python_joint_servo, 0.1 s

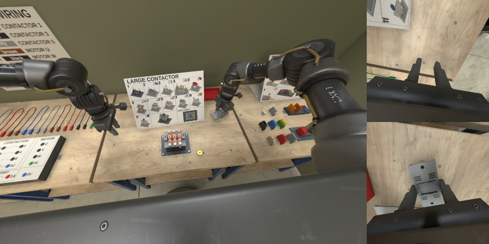R joints 94 27 -129 78 -54 10 -147, 588 -302 39, 0 0 -100, -94 -34 0, 51. L joints 106 38 -118 118 -69 3 -103, 461 271 153, 0 0 -100, -100 0 0, 30. Torso joints 823. Base. Head -7 55. Camera 123 -9 648, 57 -7 -82, -12 -99 0
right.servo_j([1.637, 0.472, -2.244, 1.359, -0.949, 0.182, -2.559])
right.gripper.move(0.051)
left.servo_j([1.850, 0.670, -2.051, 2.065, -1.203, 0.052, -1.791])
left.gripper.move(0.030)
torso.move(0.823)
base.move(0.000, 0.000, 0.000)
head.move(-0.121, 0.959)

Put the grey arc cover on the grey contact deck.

right.servo_j([1.682, 0.458, -2.183, 1.513, -1.014, 0.129, -2.381])
right.gripper.move(0.046)
left.servo_j([1.850, 0.671, -2.051, 2.065, -1.203, 0.051, -1.793])
head.move(-0.120, 0.958)
